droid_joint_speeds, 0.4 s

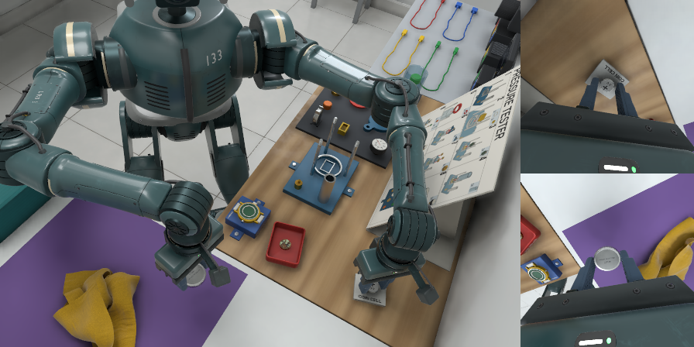R joints 103 16 -92 74 -78 95 -158, 519 -50 90, 0 0 -100, 59 -80 0, 46. L joints 100 37 -101 61 99 -89 24, 590 293 31, 0 0 -100, 0 -100 0, 31. Torso joints 244. Base. Camera 857 -72 804, -59 21 -78, 24 97 8

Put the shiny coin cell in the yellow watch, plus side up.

[0.00, 0.00, 0.00, 0.00, 0.00, 0.00, 0.00, 0.66, 0.02, 0.00, 0.01, 0.00, 0.00, -0.02, 0.00, 0.87, 0.000, 0.000, 0.000, 0.000]
